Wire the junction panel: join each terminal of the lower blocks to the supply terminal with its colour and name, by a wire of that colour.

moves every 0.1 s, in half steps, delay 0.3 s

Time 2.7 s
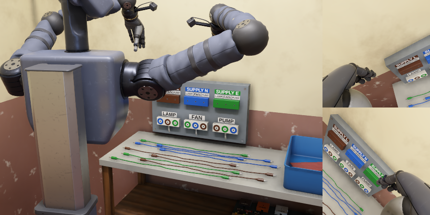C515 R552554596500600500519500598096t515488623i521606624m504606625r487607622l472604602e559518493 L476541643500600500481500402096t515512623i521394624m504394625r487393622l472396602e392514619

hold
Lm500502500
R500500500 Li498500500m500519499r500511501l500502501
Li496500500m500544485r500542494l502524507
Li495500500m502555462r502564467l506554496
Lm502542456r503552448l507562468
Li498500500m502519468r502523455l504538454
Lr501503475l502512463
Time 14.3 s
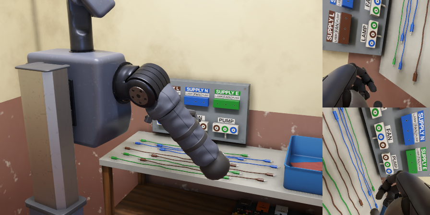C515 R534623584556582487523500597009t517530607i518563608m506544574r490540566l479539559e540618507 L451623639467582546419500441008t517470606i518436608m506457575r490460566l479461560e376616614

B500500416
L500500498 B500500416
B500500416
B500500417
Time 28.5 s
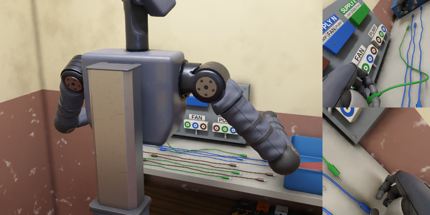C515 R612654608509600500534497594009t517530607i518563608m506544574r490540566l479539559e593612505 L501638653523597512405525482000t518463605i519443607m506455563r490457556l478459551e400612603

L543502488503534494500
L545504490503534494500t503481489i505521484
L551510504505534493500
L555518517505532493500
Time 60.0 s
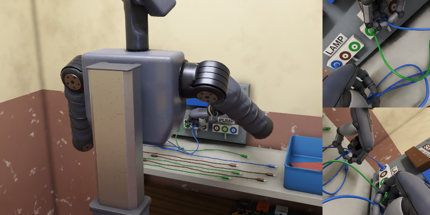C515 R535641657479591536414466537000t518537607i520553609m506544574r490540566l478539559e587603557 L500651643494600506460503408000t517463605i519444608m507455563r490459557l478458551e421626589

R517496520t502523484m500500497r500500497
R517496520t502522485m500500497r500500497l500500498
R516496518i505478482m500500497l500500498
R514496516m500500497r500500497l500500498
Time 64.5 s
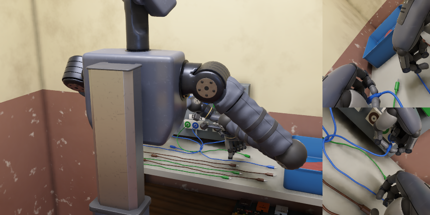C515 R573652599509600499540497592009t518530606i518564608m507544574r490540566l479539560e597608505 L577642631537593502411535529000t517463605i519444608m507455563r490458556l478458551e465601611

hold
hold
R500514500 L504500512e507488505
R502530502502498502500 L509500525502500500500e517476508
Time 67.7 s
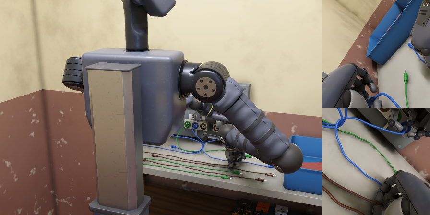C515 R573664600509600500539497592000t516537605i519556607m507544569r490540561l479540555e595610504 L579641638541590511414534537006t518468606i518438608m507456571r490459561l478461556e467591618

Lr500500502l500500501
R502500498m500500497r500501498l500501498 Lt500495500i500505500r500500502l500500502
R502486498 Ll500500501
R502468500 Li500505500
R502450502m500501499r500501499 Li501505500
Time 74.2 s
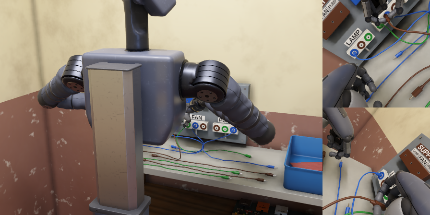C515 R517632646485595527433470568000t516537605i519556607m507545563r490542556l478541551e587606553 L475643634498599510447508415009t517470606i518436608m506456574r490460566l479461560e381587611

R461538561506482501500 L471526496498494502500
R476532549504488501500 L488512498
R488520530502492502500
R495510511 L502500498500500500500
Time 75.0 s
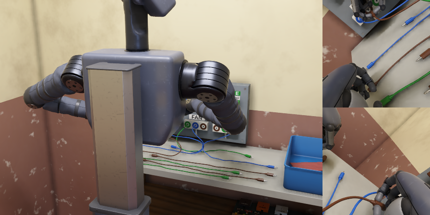C515 R499642665475592528418464544000t516537605i519556607m507545563r490542556l478541551e567604572 L458654632493600507460503408009t517470606i518436608m506456574r490460566l479461560e372585603

hold
hold
hold
R506500513500500498500 L502514500
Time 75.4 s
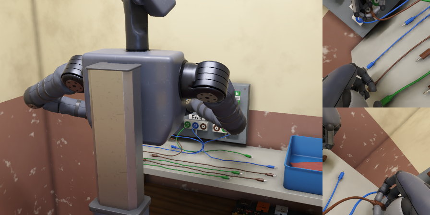C515 R499642665475592529418464544000t516537605i519556607m507545563r490542556l478541551e567604572 L458654632493600507460503408009t517470606i518436608m506456574r490460566l479461560e372585603

R513502527 L504528501
R514502532502500498500 L504538501
R514502530 L502538502
R511500523502502500500 L502530500
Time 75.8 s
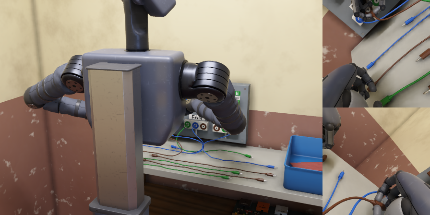C515 R500642666475593529418464544000t516537605i519556607m507545563r490542556l478541551e566604573 L458655632493600507460504408009t517470606i518436608m506456574r490460566l479461560e373585603

R508498515 L502520498
R505500509502502498500 L500510500
R505500507504502498500
R507494505506502497500
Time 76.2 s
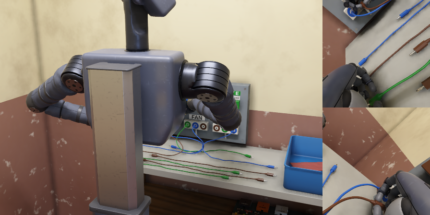C515 R502642672476592530417465544000t516537605i519556607m507545563r490542556l478541551e563602576 L459663632493600506460503408009t517470606i518436608m506456574r490460566l479461560e375589603

R509488507508504497500 Lt500500501
R511486511508504497500 Li500500501
R511490511506502497500i505479484r499501499
R511490511504502499500
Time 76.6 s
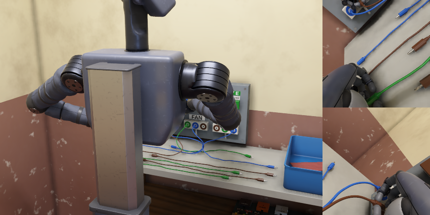C515 R503642674478592532417465544000t517537605i519556608m507545563r490542556l478541551e563601576 L459664632494600507460504408008t517470606i518437607m506456574r490460566l479461560e375590602

L500504500
L500504500498498502500
hold
hold
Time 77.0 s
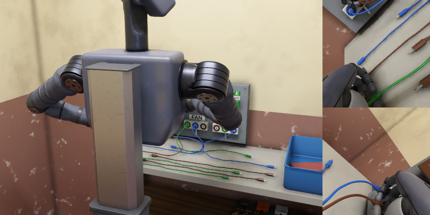C515 R504641674480591535417465544000t517537605i519556608m507545563r490543556l479541551e564602576 L459664632494600507460504408008t517470606i518437608m506456574r490460566l479461560e375590602

Li499499501
R511492507t503516491i504483488 Lt500496500i500504500
R506494503t501506497i501493496 Lt500495500i500505500
R502498500t500499500i500501500
R500498498t500498500i500502500 Li500505500
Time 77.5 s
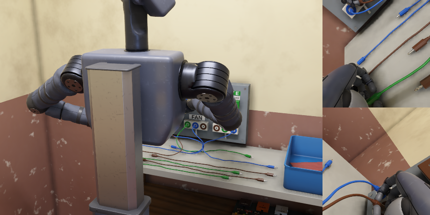C515 R504641675480591536417465544000t517537605i519557608m507545563r490543556l479541551e564602576 L459664632493600506461503408008t517470606i518437608m506456574r490460566l479461560e375590603

R502500498500500500500t501497500i500503500 Lt500503500i500504500
R497500494502496498500t501496501i500503499 Lt501495496i501507496m500500499r500500499l500500499
R495498489502492498500t500497500 Lt502485491i503514491m500500497r500500497l501500497
R494498485501490496500t500500499i500503500m500500501r500500501 Lt503478486i504518487
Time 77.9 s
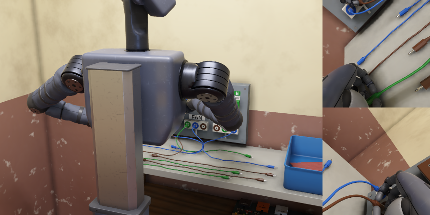C515 R504641674480591536418464544003t516535606i518559609m507545563r490543556l478541551e564602576 L459664632493600506461503408002t517466606i518441608m506456574r490460566l479461560e375590603

R494498485503492496500t500501500i499501500m500499505r500499504l500499502 Lt503480488m500500497r500500497
Rm500500506r501497505l501498505 Lt503480489i504520487m500500497r500500497l501500497
R498500496500498500500t501500501m500500506r500498506l500499504 Lm500500497
R500500500m500500506r500499503l501498504 Lm500500497r500500497
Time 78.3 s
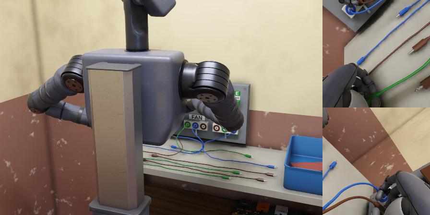C515 R503641672481591537414466539007t517532605i518562608m507545563r490543556l478541551e565602575 L459664632493600506461503408000t517463604i519443606m506456571r490460563l479461557e375590603

Rm500499505r500500502l501499503 Lm500500497r499500497l500500498
Rm500500502r500500502
Rm500500502r500500502l500500502 Lm500500497r500499497l500499498
Rt500505500i501495500r500500503l500500502 L498494500
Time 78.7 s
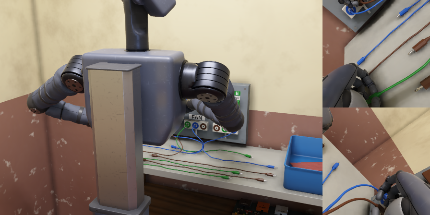C515 R502641671480591537414466537006t517532606i518562608m507544571r490540562l478539556e565602575 L459664632493600506461503408000t517463604i519443607m506456568r491460560l480461555e375590603

L498480500
Rt500504500i501495500 L503460508i505520485m500499498r499499499l500499499
Ri500495500 L508444519
Ri500495500 L511446525
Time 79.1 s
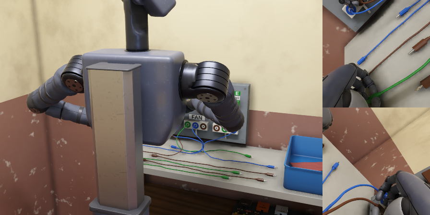C515 R502641671480591537414466537005t518533606i518561608m507544574r490540564l479539559e565602575 L459663632493600506461503408000t517463604i519443607m506456565r490459558l479460552e375590603

Rt500496500i501495500 L511460523i505520485r500499499l500499499e502482516
R502500504t500501499i501497498 L506476513e504486512
R507500509t501510494i502490493m500500498r500500498l500501498 L503490506
R512498513t501514492i502489491m500500497r500500497l501500497
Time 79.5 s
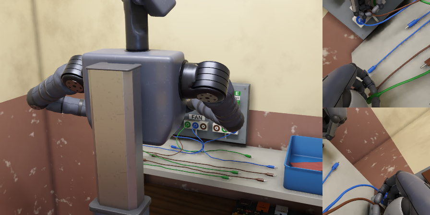C515 R502641671480591537414466537000t518537606i519554608m507544574r490540566l479539560e565602575 L460652636493600506461503408000t517463605i519444607m506455563r490459557l479459552e375586604

R514496516t502516491i503486490l501501497
R517494520t501517490i502484489m500500497r500500497l501501497
R521494525t502518489i504482487m500500497r500500497
R523494525t502521487i505480485m500500497l500500498
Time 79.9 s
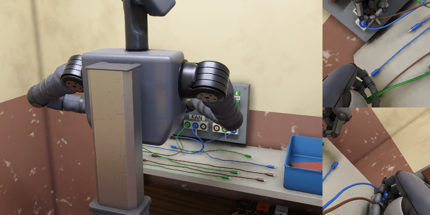C515 R503641672480591536413466537000t519538605i520553607m507544572r490540564l479539557e565602575 L461650637493600506461503408000t517463605i519444607m506455563r490458556l478458551e375584606

Rt502522486i505479484m500500497r500500497l500500498
R520494518m500500497l500500498
R511496511t502522485i505478483m500500497r500501497l500501498
R507496507
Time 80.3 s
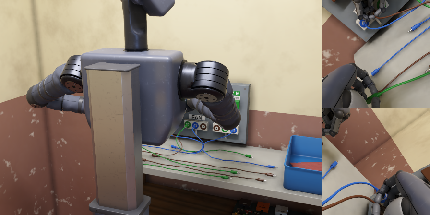C515 R503641673480591536413466536000t519538605i519553608m507544568r490540561l479540555e563601577 L460650637493600506461503408000t517463605i519444607m506455563r490458556l478458551e375584606

Rm500500497l500501498
R509496507i505478482m500501498r500501499
hold
hold
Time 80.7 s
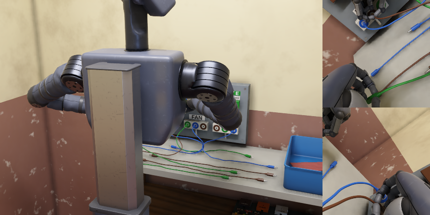C515 R503641673480591537413466537000t519539605i519553608m507544565r490541558l479541552e564601576 L461650637493600506461503408000t517463605i519444607m506455563r490458556l478458551e375584606

R504498501t502520486i504480484 L512492502502506498500
R502498498t501510495i502491493m500499504r499500503l501499502 L525484505502512498500
R500498498t499497500i499506499m499500507r500499508l500499505 L537474509502518498500
R501496496t499491502i499511500m499499510l501498508e510496501 L548466510503524496500
